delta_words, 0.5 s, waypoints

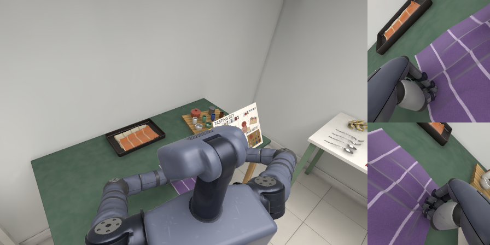R 161 945 856, -4 100 5, -63 -6 78, 0, tips 18 49 120, 22 58 126, 5 46 121, -10 43 56, -22 42 51. L 5 947 742, -2 100 4, 52 4 -85, 0, tips 15 -39 122, 23 -44 124, 6 -43 122, -10 -40 63, -21 -39 57. Base. Camera 1760, 4 59 80, 100 -7 0

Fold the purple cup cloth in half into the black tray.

R right 2 down 4 away 1 tipaway 0t502524486i498478490m500490494r500500500l500500501 L left 2 down 2 away 1 ccw 1t505468483i494515492m498514492r500500495l500500496 B500500500
